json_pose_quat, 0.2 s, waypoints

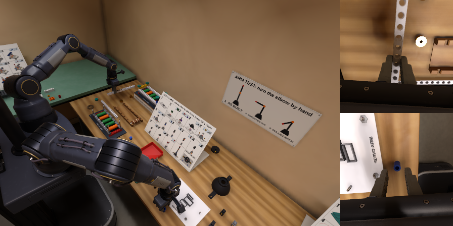R 360 -513 55, 0 0 -100, -100 -3 0, 30. L 580 396 79, 1 0 -100, -5 -100 0, 14. Base. Camera 84 -747 930, 53 54 -65, 76 -64 10
{"right": {"position": [0.360, -0.513, 0.055], "rotation": [0.001, 0.719, -0.695, -0.001], "gripper": 0.030}, "left": {"position": [0.580, 0.396, 0.079], "rotation": [0.000, 1.000, -0.026, 0.003], "gripper": 0.014}, "base": [0.000, 0.000, 0.000]}

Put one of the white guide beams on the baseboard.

{"right": {"position": [0.361, -0.513, 0.055]}, "left": {"position": [0.551, 0.396, 0.115], "rotation": [0.000, 0.995, -0.100, 0.003], "gripper": 0.000}}
